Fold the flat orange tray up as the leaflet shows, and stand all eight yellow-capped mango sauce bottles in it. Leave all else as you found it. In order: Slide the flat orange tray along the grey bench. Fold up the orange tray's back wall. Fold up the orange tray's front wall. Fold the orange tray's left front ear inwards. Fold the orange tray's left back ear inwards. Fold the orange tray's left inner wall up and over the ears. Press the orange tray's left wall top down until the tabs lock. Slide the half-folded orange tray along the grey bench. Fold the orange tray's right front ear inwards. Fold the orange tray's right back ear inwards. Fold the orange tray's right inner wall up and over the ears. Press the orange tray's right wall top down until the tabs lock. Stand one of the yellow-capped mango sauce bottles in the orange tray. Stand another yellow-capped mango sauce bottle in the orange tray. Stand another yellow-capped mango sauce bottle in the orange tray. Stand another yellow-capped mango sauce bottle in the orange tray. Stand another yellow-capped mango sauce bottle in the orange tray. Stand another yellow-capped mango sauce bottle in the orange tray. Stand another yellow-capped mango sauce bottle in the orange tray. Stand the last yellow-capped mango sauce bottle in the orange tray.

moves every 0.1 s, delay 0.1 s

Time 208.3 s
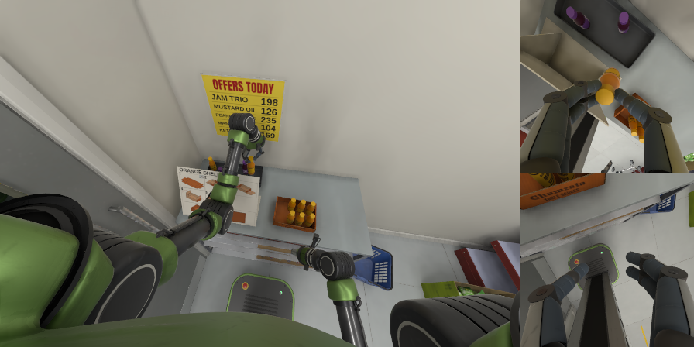C555 R546693280517598512591489461053t500464645i512534647m488534647e557638180 L489658383482598499590517539016t500517645i512484646m488484646e461637302

L553512468500495500500
L550517465500495500500
L547523463500495500500
L543527462500495499500
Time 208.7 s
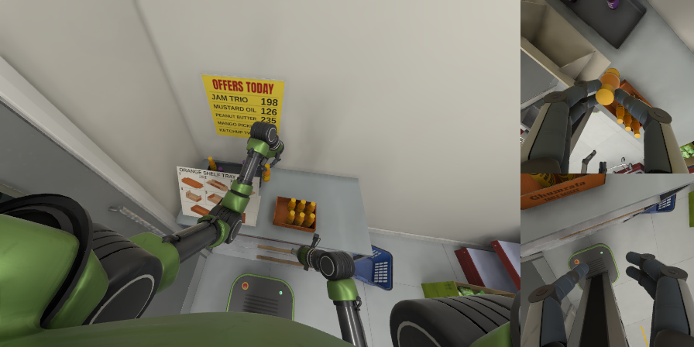C555 R546693280517598512591489461053t500464645i512534647m488534647e557638180 L508661373483598498588516545016t500517645i512484646m488484646e468639296

L540531463500495499500
L536534465500496499500
L529539471500497500500
L521545478500498500500
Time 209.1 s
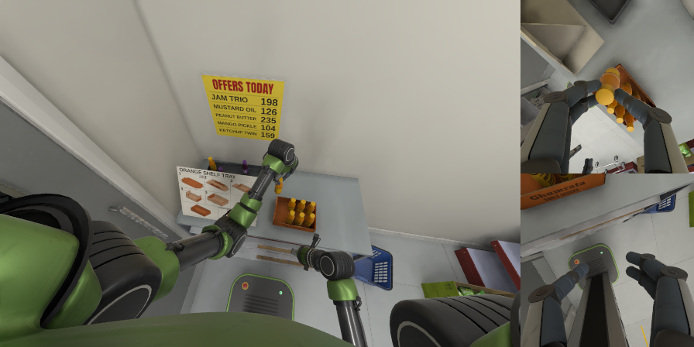C554 R546693281517598512591489461053t500464645i512534647m488534647e557638180 L523672361483599497585516550016t500517645i512484646m488484646e471643287

L513549486
L506550493
L501548497
L499544498
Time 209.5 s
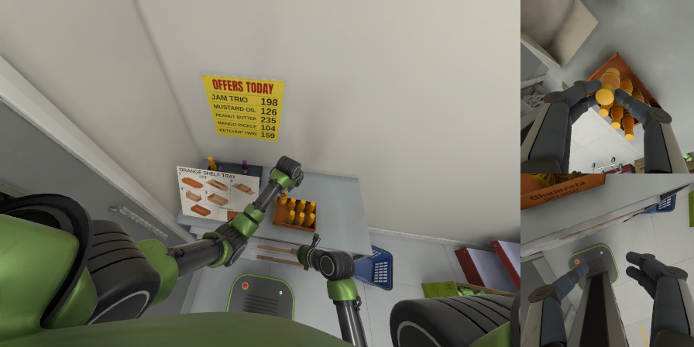C554 R546693281517598512591489461053t500464645i512534647m488534647e557638181 L529688355483598497584517551016t500517645i512484646m488484646e470645282

L499535498
L499525499
L500517499
L499512499
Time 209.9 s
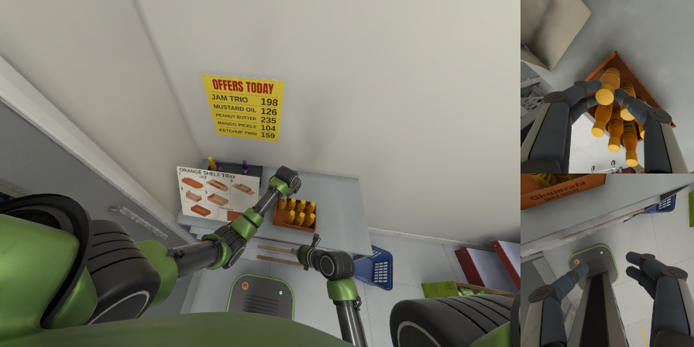C554 R546693281517598512591489461053t500464645i512534647m488534647e557638180 L529702355483598497584516551016t500517645i512484646m488484646e470646280

L499507499
hold
hold
hold
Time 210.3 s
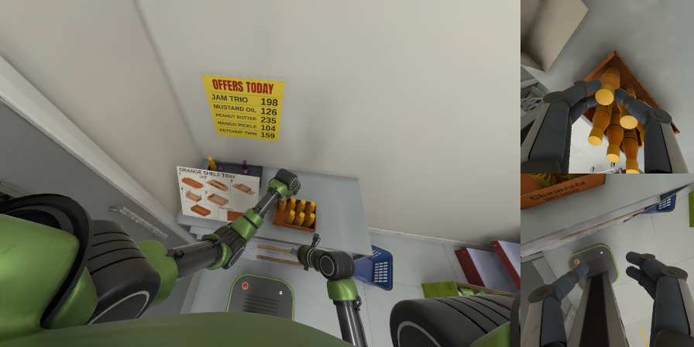C554 R546693281517598512591489461053t500464645i512534647m488534647e557638181 L529705355483599497584516551016t500517645i512484646m488484646e470646280

Lt500495498i500504499m500504499
L500498500t500501500i500501500m500501500
L500495500t500502500i500499500m500499500
L500489499t500503500i500497500m500497500
L499479499t500503500i500496500m500496500
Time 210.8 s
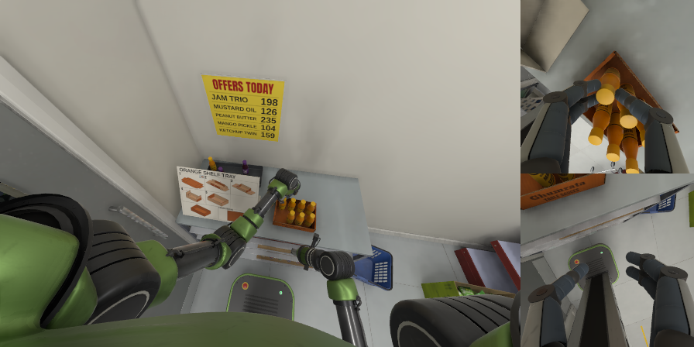C554 R546693281517598512591489461053t500464645i512534647m488534647e557638181 L529705355483599497584516551019t500519645i512483647m488483647e470646281

L498470500t500507500i500492500m500491500
L496468504501499500500t500515500i500485500m500484500
L493472510i500486500
L487481521502499500500m500490500
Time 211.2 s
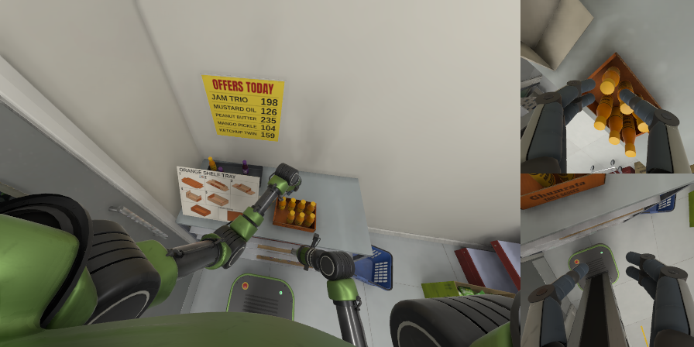C554 R546693281517598512591489461053t500464645i512534647m488534647e557638181 L529695356483599497584516552041t500530645i512472647m488472647e470646281

L481490531502499500500t500504500
L474496542503499500500
L469498550504498500500
L467498554505498500500
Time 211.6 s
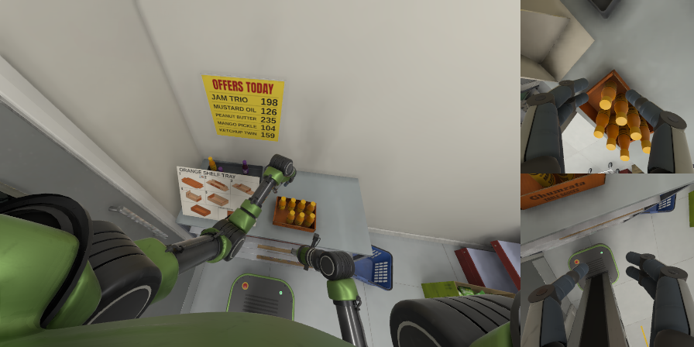C554 R546693281517598512591489461053t500464645i512534647m488534647e557638181 L522692368483599500583514553053t500536645i512465647m488465647e469644286

L466499555505498500500
L465499555505498500500
L463499554505498500500
L460499551505498500500
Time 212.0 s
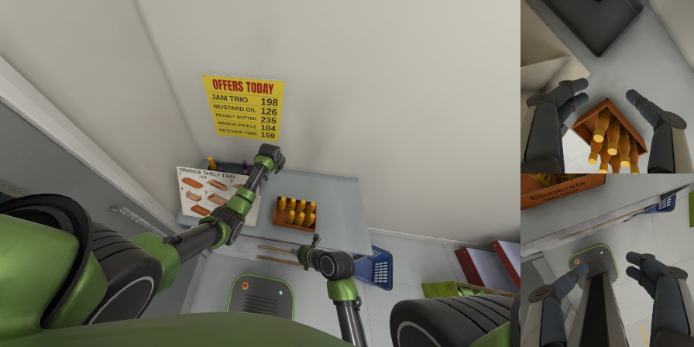C554 R546693280517598512591489461053t500464645i512534647m488534647e557638180 L510692387483598504582512556053t500536645i512465647m488465647e468639295

L456499548506498500500
L452498544506498500500
L448498540506498500500
L445498535505498500500
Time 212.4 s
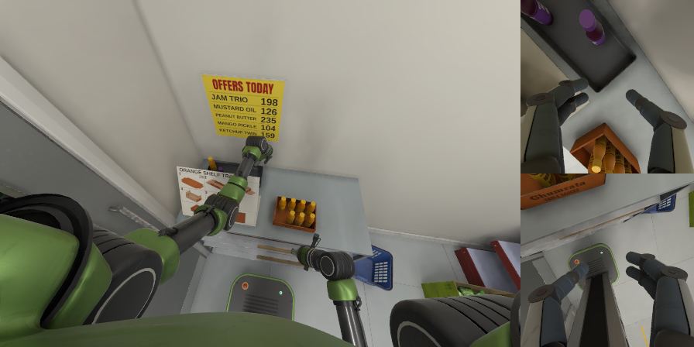C555 R546693280517598512591489461053t500464645i512534647m488534647e557638180 L495692404483598510581508559053t500536645i512465647m488465647e464634305

L442499530505498500500
L439499524505498500500
L437500519505498500500
L436499514505498500500
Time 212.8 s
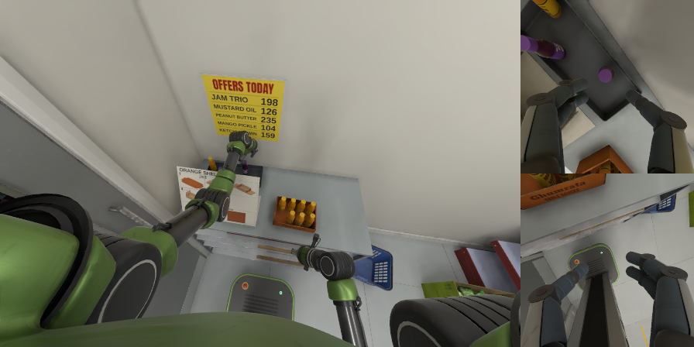C555 R546693280517598512591489461053t500464645i512534647m488534647e557638180 L475692415483597515579505561053t500536645i512465647m488465647e457631310

L435499510505498500500
L434499507505498501500
L434499505504498501500
L435499505504498500500
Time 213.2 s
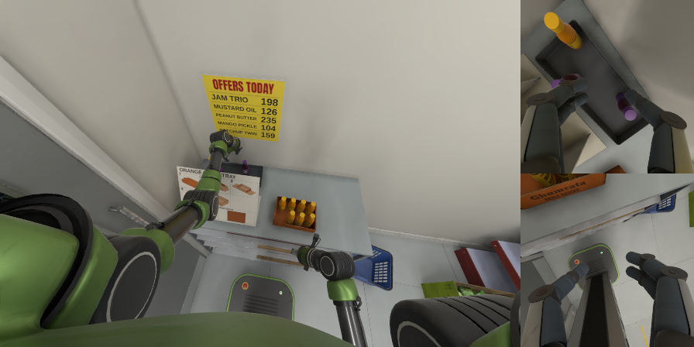C555 R546693280517598512591489461053t500464645i512534647m488534647e558638180 L452692419482596520578501563053t500536645i512465647m488465647e448632310

L435499505504498500500
L439499505504498500500
L446500504504498501500
L458501503
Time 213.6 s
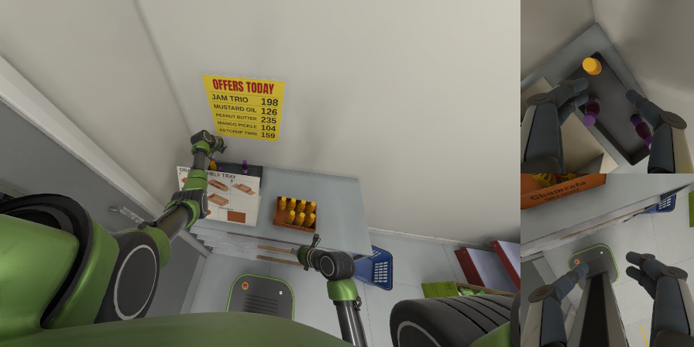C555 R546693280517598512591489461053t500464645i512534647m488534647e558638180 L430692421482595524576498565053t500536645i512465647m488465647e439632310

L470502502502499500500
L483506501
L493510500
L499509499
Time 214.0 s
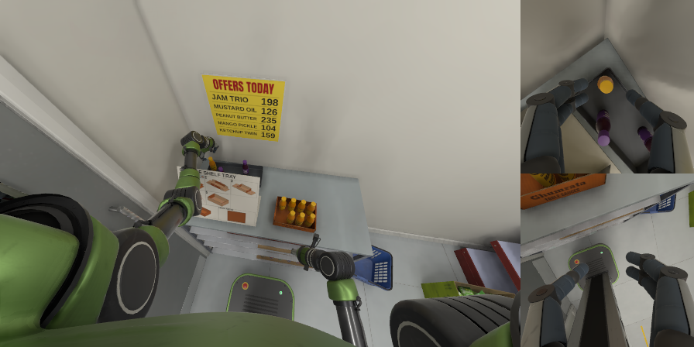C555 R546693280517598512591489461053t500464645i512534647m488534647e558638180 L419693422481595526575497566053t500536645i512465647m488465647e433630311

L500504499
hold
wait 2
L501505500t500495500i500505500m500505500
L501510501
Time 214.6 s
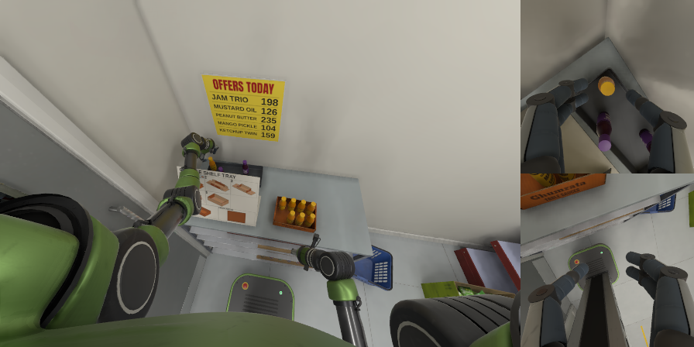C555 R546693280517598512591489461053t500464645i512534647m488534647e558638180 L419695422481595526575497566053t500536645i512465647m488465647e433630312

L501516501t500495500i500505500m500505500
L501518500t500495500i500505500m500505500
L501518499t500495500i500505500m500505500
L501515498t500495500i500505500m500505500
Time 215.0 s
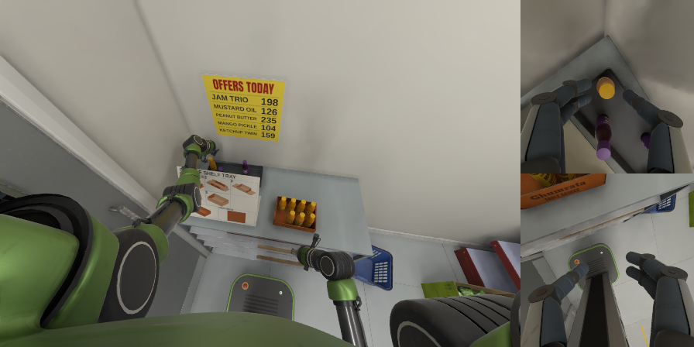C555 R546693280517598512591489461053t500464645i512534647m488534647e558638180 L419700423481595526575497566043t500530645i512470647m488471647e433628314

L500508499t500495500i500505500m500505500
L500503499t500495500i500505500m500505500
L500500499t500495500i500505500m500505500
Lt500496500i500505500m500505500
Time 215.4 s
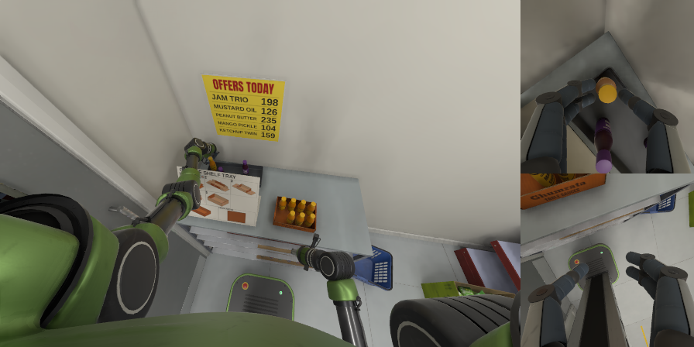C555 R546693280517598512591489461053t500464645i512534647m488534647e558638180 L419704423481595526575497566031t500524645i512476647m488476647e432626315

Lt500496500i500505500m500505500
Lt500496500i500505500m500505500
Lt500495500i500505500m500505500
Lt500501500i500506500m500505500
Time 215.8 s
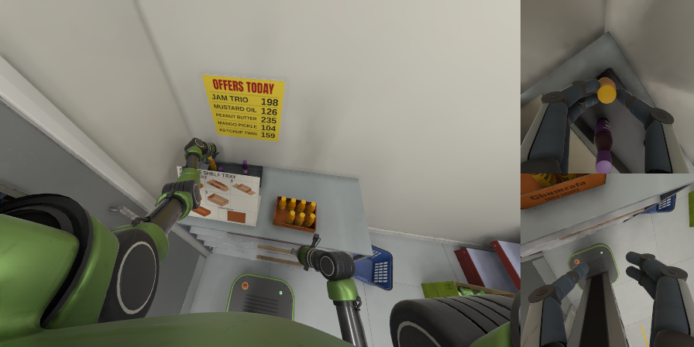C555 R546693280517598512591489461053t500464645i512534647m488534647e558638180 L419705423481595526575497566020t500519645i512482647m488482647e432626315

Lt500499499i500502499m500501499
Lt500494498i500504498m500503498
Lt500489496i500505497m500505497
Lt500488496i500508497m500507498
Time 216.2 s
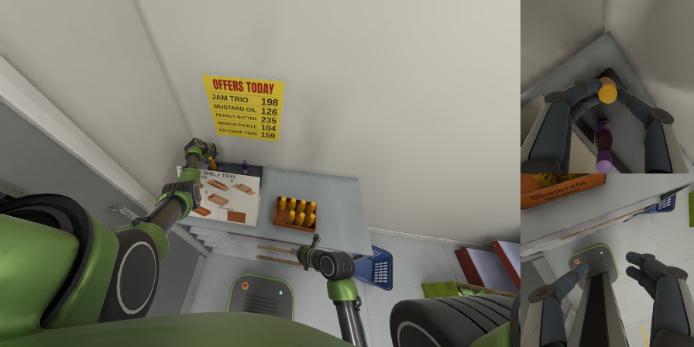C555 R546693280517598512591489461053t500464645i512534647m488534647e558638180 L419705423481595526575497566019t500520645i512484647m488484646e432626315

hold
Lm500507498
Li500509497
L501497499
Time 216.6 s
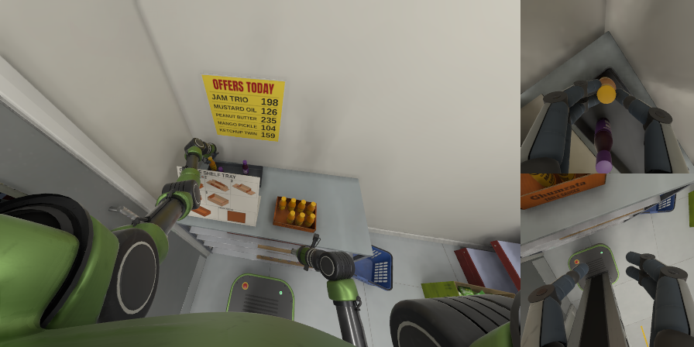C555 R546693280517598512591489461053t500464645i512534647m488534647e558638180 L419705423481595526575497566017t500517645i512483646m488484646e432626315

L501491499
L501481499
L500467499
L501456498
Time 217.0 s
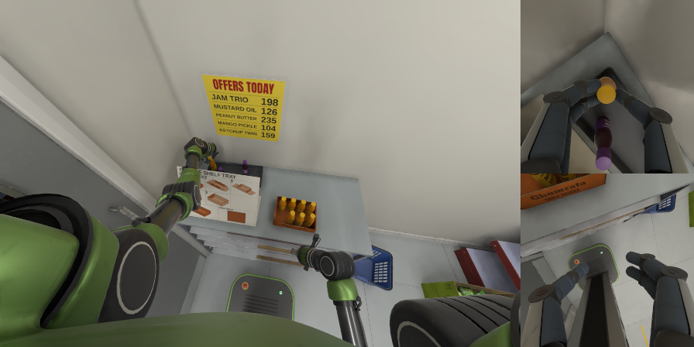C555 R546693280517598512591489461053t500464645i512534647m488534647e558638180 L419702423481595526575497566016t500517645i512483646m488484646e433627314

L506454495
L514457492500501501500
L525465487500502501500
L536472483500503500500
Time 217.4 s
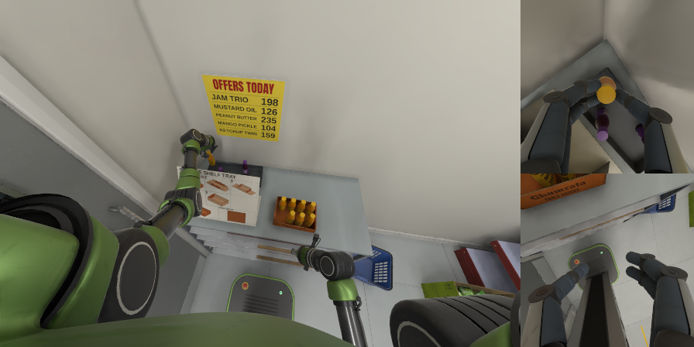C555 R546693280517598512591489461053t500464645i512534647m488534647e558638180 L421688422481595526576497565016t500517645i512483646m488484646e434631310

L546477478500503500500
L553479475500504500500
L557480473500504500500
L558480472500505500500
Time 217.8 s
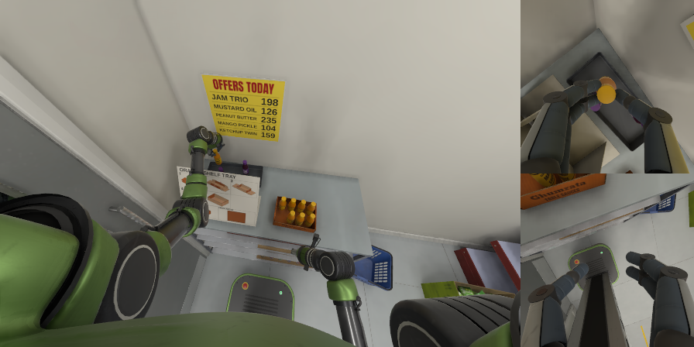C555 R546693280517598512591489461053t500464645i512534647m488534647e558638180 L436679415482594527578497562016t500517645i512483646m488484646e440637303

L558480472500505500500
L557480472500505500500
L557480472500504500500
L557480473500504500500
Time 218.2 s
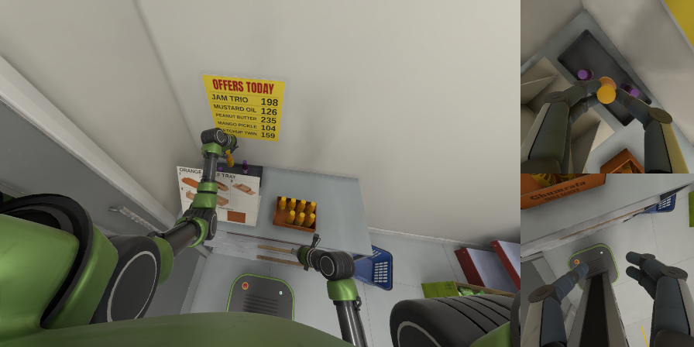C554 R546693280517598512591489461053t500464645i512534647m488534647e558638180 L456672406483594529582497558016t500517645i512483646m488484646e447642296

L558480473500504500500
L557480473500505500500
L557481472499505499500
L557481471499505499500
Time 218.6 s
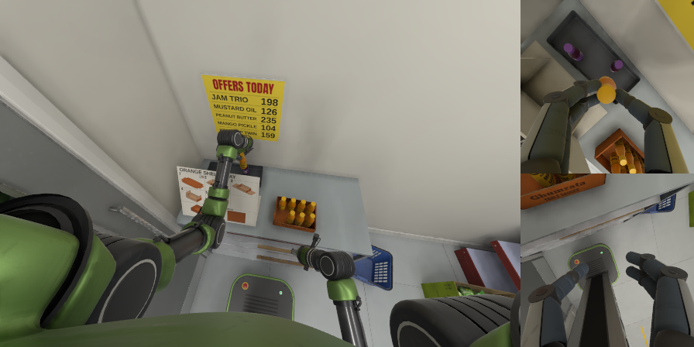C554 R546693280517598512591489461053t500464645i512534647m488534647e558638180 L476666397484594530584497554016t500517645i512483646m488484646e454644292

L556483469500504500500
L555486465500505500500
L551490460500505500500
L547495455500505500500
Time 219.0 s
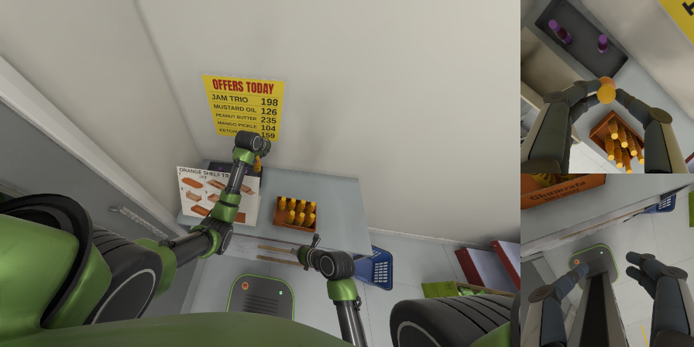C555 R546693280517598512591489461053t500464645i512534647m488534647e557638180 L496660387486594530587497549016t500517645i512483646m488484646e460645288

L542501450500505500500
L537506446500504499500
L531512443500504499500
L526516442499504499500
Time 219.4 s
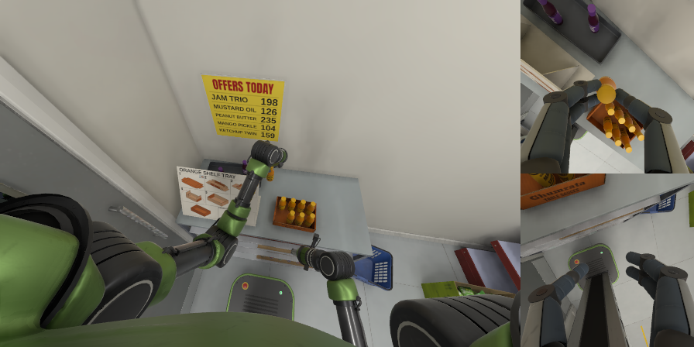C554 R546693280517598512591489461053t500464645i512534647m488534647e557638180 L512660371488594531590497543016t500517645i512483646m488484646e463647280

L522518441499504500500
L520520442500504500500
L517524447500504500500
L514530455500503500500
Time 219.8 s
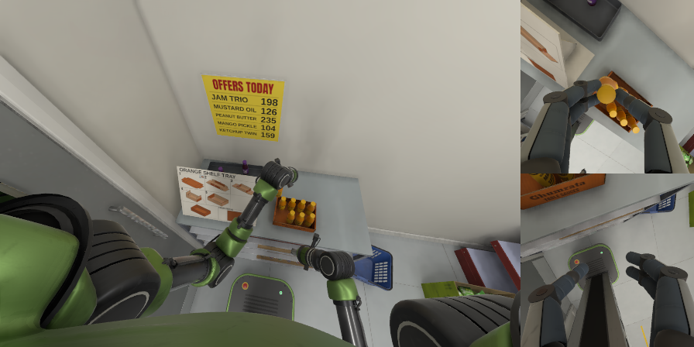C554 R546693281517598512591489461053t500464645i512534647m488534647e557638181 L521666351490594531592497539016t500517645i512483646m488484646e460651267

L510538467
L507545478
L503549489500501500500
L501551495
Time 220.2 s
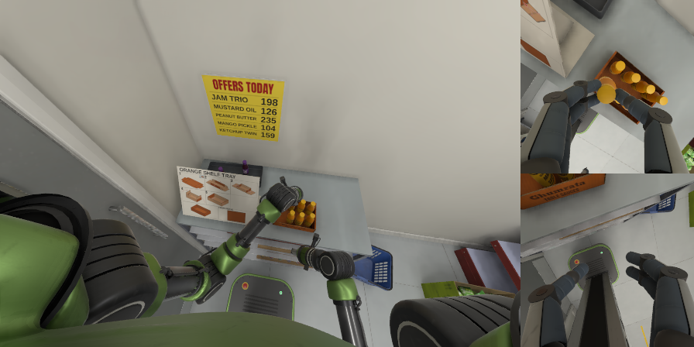C554 R546693281517598512591489461053t500464645i512534647m488534647e557638181 L526679338490594532593497537016t500517645i512483646m488484646e454653259

L500550498
L499547499
L499537499500500499500
L499527499
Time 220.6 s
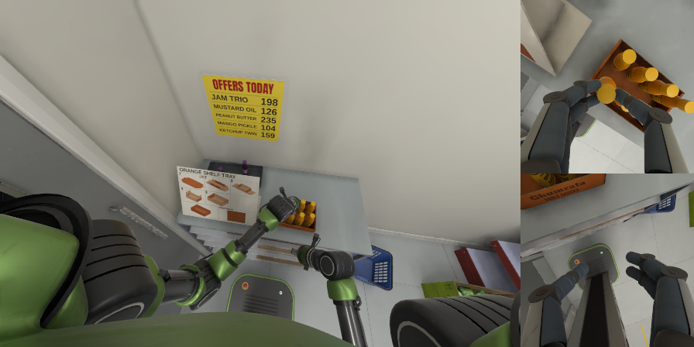C554 R546693281517598512591489461053t500464645i512534647m488534647e557638181 L526696337490594532593498536016t500517645i512483646m488484646e451654255

L499519499
L499513499
L499508499
L500503500
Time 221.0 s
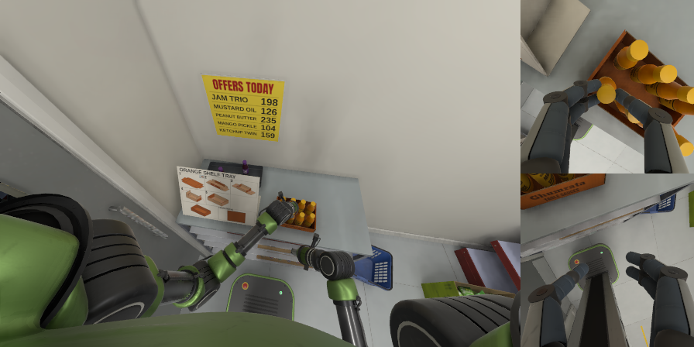C554 R546693281517598512591489461053t500464645i512534647m488534647e557638181 L526705337491594532593497536016t500517645i512483646m488484646e450654255

hold
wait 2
L499500499t500495499i500505499m500504499
L499499499t500500501i500501500m500501500
L499496499t500502500i500498500m500498500
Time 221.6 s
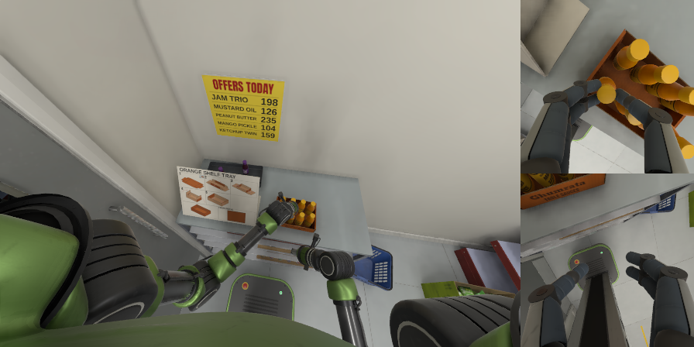C554 R546693281517598512591489461053t500464645i512534647m488534647e557638181 L526705337491594532593497536017t500517645i512483647m488484646e451654255

L499491499t500502500i500497500m500497500
L499480499t500503499i500496500m500496500
L499471498t500508500i500492500m500491500
L497466494t500516500i500485500m500484500
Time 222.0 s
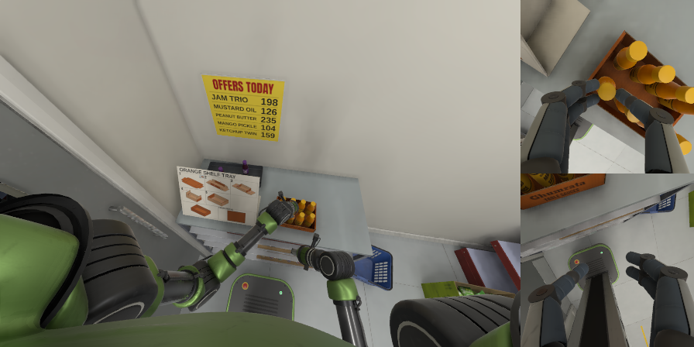C554 R546693281517598512591489461053t500464645i512534647m488534647e557638181 L526703337491594532593497536022t500520645i512480647m488482646e450654255

L494466488t500515500i500485500m500484500
L488470478t500511500m500488500
L483474468
L478476459
